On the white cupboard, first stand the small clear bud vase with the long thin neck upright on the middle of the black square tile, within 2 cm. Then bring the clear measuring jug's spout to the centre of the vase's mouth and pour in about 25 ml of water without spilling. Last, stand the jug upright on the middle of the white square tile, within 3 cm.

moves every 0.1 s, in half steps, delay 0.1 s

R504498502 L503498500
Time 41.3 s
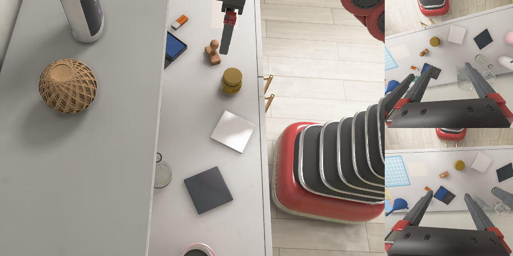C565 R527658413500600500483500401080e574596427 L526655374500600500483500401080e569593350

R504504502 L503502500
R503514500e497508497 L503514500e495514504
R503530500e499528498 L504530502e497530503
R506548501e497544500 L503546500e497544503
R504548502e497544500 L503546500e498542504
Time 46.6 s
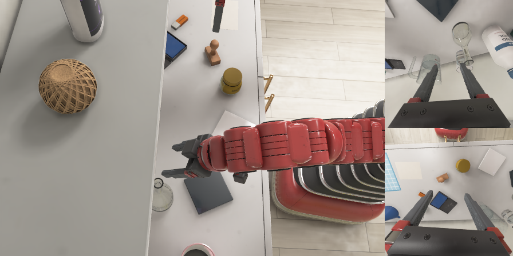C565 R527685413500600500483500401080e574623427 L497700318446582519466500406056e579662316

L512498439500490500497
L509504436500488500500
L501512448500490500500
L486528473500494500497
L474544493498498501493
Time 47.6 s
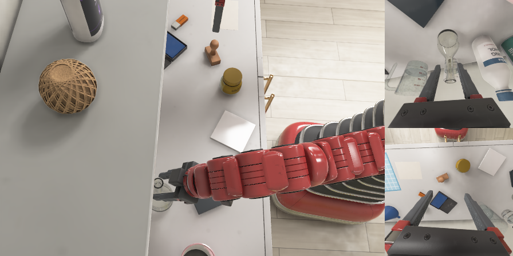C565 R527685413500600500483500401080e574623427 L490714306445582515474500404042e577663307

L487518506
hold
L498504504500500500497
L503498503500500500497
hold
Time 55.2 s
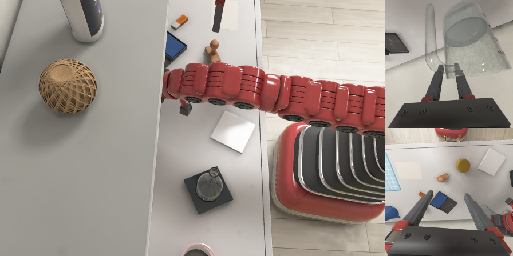C565 R527685413500600500483500401080e574624427 L467712373427562529458493409027e567669344

L485506504501498502500
L497506505
L500496503500498500497
hold
L504496499498500501473
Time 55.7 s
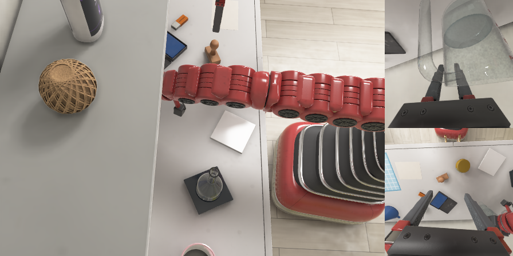C565 R527685413500600500483500401080e574624427 L463715374427561529459494409027e562666345

hold
hold
hold
hold
L504498502
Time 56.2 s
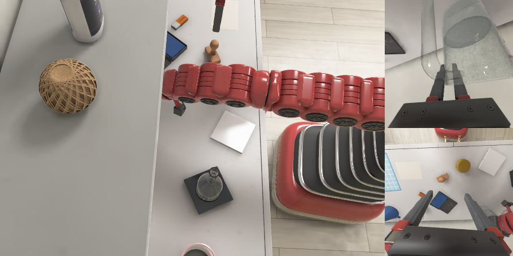C565 R527685413500600500483500401080e574624427 L463715374427562528459493409016e562665345

hold
hold
L508490501
L513480500
L520460499
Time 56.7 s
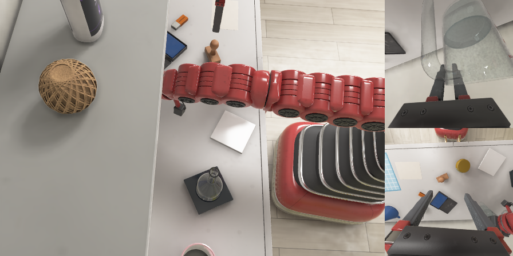C565 R527685413500600500483500401080e574624427 L463715374427562528459493409016e562665345

L528438500500498500500e519478492
L537424495500492500500
L543422493500484497500
L541426487505472496500e535504539
L537434482506464495500e529520567
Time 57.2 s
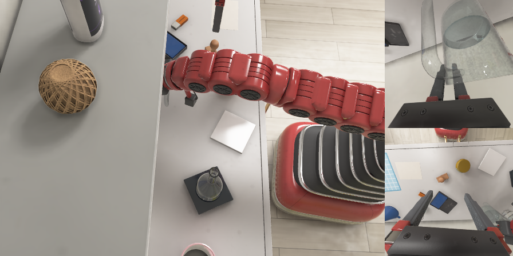C565 R527685413500600500483500401080e574624427 L469702372426563524466495406016e568663344

L534448475508458494500e520528582
L535458474506456492500
R504496502 L534464472506454492500
L534462472506454492500
R504496502 L535462474508456494500
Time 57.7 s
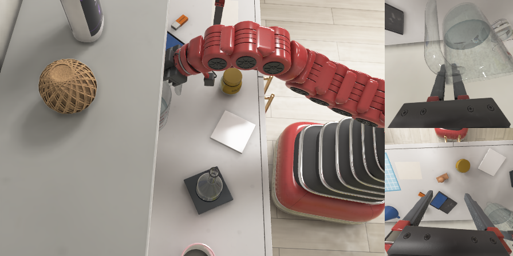C565 R527685413501600500483500401080e574623427 L476693367426567507493502400014e574666358

L535464474509458492500
L537468472511460494500
L536474471512460493500
L536478468514462491500
L536478468514462491500
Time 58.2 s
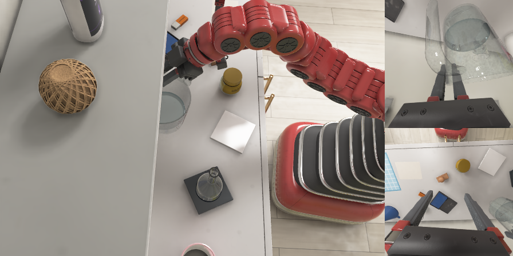C565 R527685413500600500483500401080e574623427 L484687360432572488528511405013e574662367

L536484468516466492500
L537484467518466493500
L537490467519468495500
L536490465519468495500
L536498465521472493500
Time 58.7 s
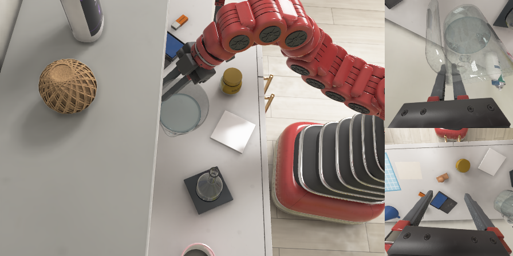C565 R527685413500600500483500401080e574623427 L491684352440578483553522418013e573659367

L536502465522472495500e501490473
L533504465522474495500e505490468
L535504464523474497500e508490465
L535504464525476495500
L536504465525476495500
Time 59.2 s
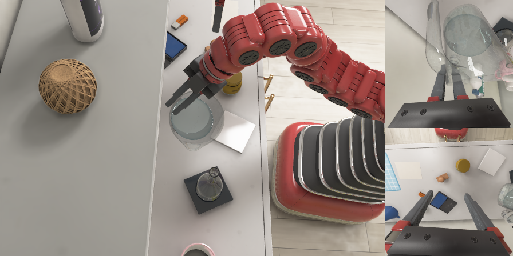C565 R527685413500600500483500401080e574623427 L498686344446583485569533435013e575658362

L533504465523474494500e504494463
R504498502 L530504465522476495500e504496463
L527504470519480495500e505498468
L523502481516486497500e501502476
L515500490e500500484
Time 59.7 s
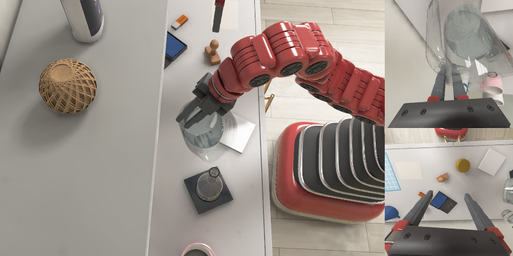C565 R527685413500600500483500401080e574623427 L505688337451587491580540455013e576657356

L509498498
hold
hold
L504494502502498499500
hold
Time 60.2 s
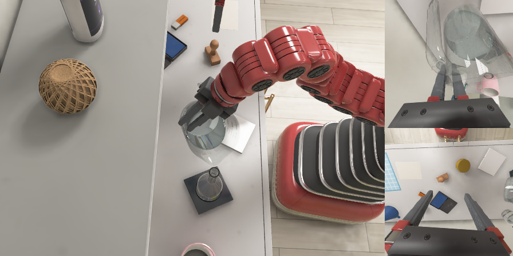C565 R527685413500600500483500401080e574623427 L505689336452587492581541458013e576657354

L506494501503500497500
L506494501506502498500
L504496499510502497500e499490462
L503496497515500496500
L505496496516500494500e499486442
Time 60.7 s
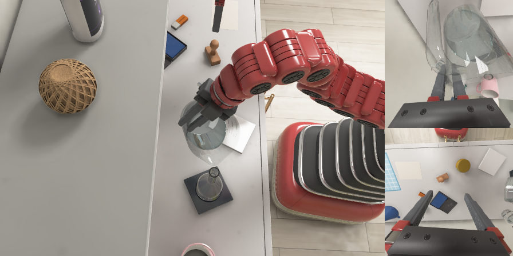C565 R527685413500600500483500401080e574623427 L505689335453588495582541460013e576657352

L506492498516500494500e501484442
L506492498515502496500e503486443
L506494498515502496500e500488443
L506494498515502496500
L505496496515500496500e496496451
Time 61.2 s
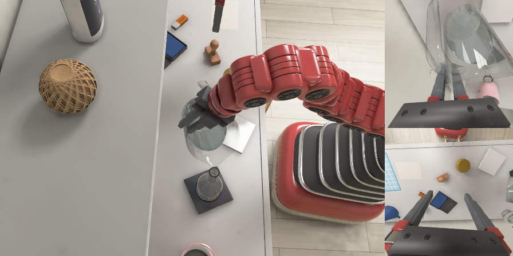C565 R527685413500600500483500401080e574623427 L506689334456590505583543464013e576654341

L506498498512500498500
L505498496509500498500
hold
L506496501
hold
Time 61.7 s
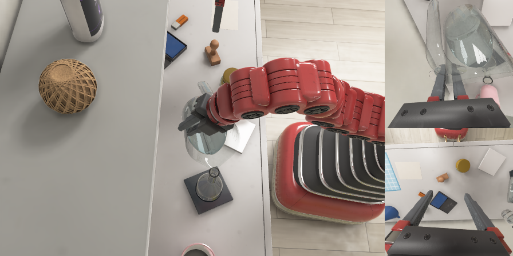C565 R527685413500600500483500401080e574623427 L505690333457590511583544467013e576654334

hold
hold
hold
hold
L507494502
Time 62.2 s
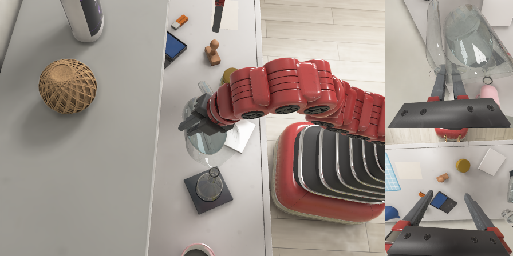C565 R527685413500600500483500401080e574623427 L506690333457590511583544467013e576654334

hold
hold
hold
hold
hold
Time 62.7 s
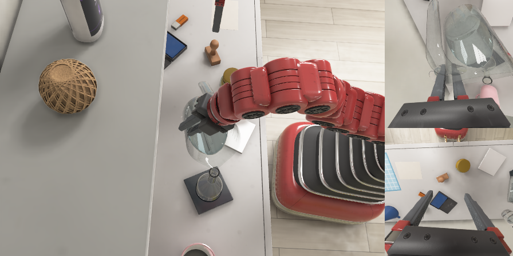C565 R527685413500600500483500401080e574623427 L506690333457590511583544467013e576654334

hold
hold
hold
hold
hold
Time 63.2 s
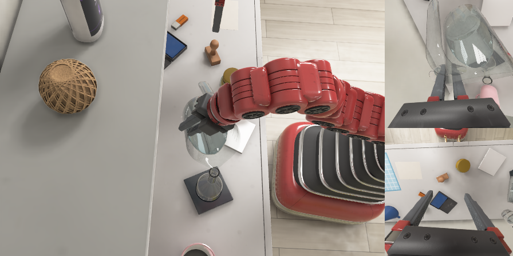C565 R527685413500600500483500401080e574623427 L506690333457590511583544467013e576654334

hold
hold
hold
hold
hold
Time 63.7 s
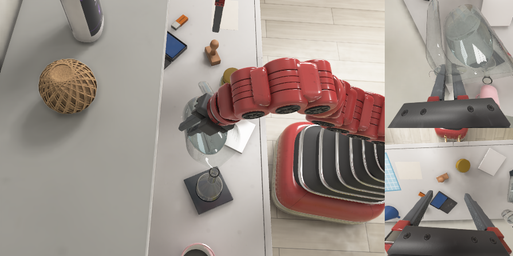C565 R527685413500600500483500401080e574623427 L506690333457590511583544467013e576654334

hold
hold
hold
hold
hold
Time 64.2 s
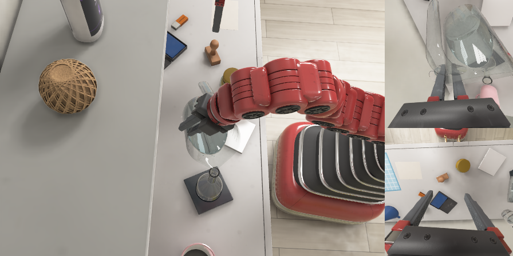C565 R527685413500600500483500401080e574623427 L506690333457590511583544467013e576654334

hold
hold
hold
hold
L507492502506500501500
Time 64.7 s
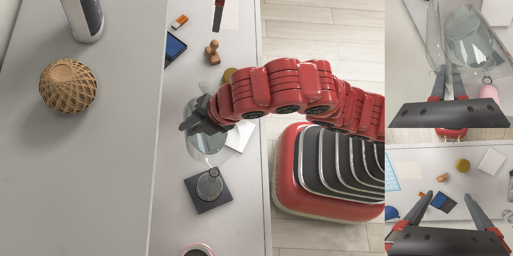C565 R527685413500600500483500401080e574623427 L506690333457590511583544467013e576654334

L507490502508500501500
L506490501511500501500
L504490502508502501500
L503490500508500501500
L504490502508500501500
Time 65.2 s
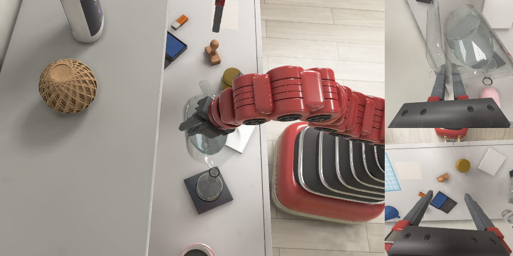C565 R527685413500600500483500401080e574623427 L506689333456588516583547469013e577654331

L506490501508500501500
L507490499508500501500
L506490498508500501500
L504490499510500500500
L504490499e503492472
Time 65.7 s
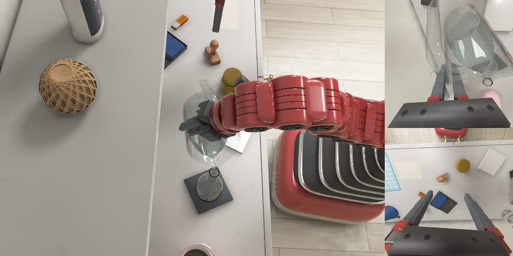C565 R527685413500600500483500401080e574623427 L506688333455587521582549472013e577655327

L504490499507500499500e506492472
L506492501506500501500e509492477
Le508492478
hold
L506494501502502499500
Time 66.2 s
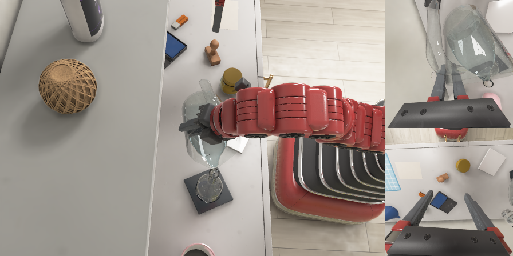C565 R527685413500600500483500401080e574623427 L506687332455586525582551474013e579654323

hold
hold
L505494503502500499500
hold
hold
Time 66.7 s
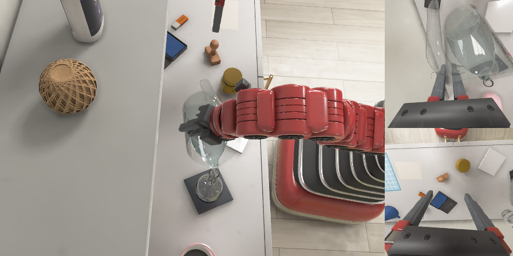C565 R527685413500600500483500401080e574623427 L506687332455586525582551474013e579653322

hold
L506494501
hold
L506494501503500500500
hold
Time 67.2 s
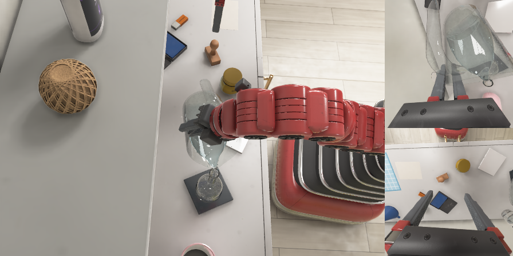C565 R527685413500600500483500401080e574623427 L506687332455586526582551474013e579653322

hold
hold
L504498505496500498500
L504502507489500496500e492500528
L503504510485500497500e491500539
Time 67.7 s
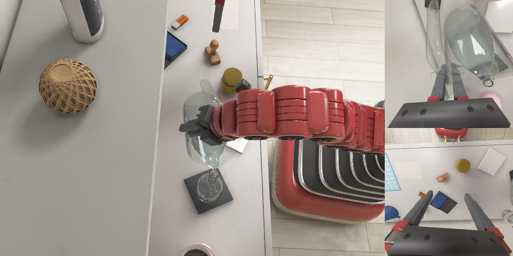C565 R527685413500600500483500401080e574623427 L506687332455586525582551474013e579653322

L505504512485500497500
L505502509486500499500
L506500508490500498500e494502528
L507498505492500496500e493502524
L505498503493500498500e493502516
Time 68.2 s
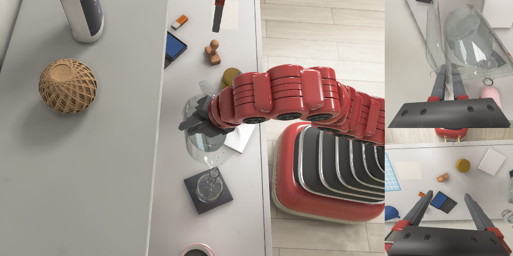C565 R527685413500600500483500401080e574623427 L506689333456589515583546468013e578653330

Le496500508
L504496505
hold
hold
hold
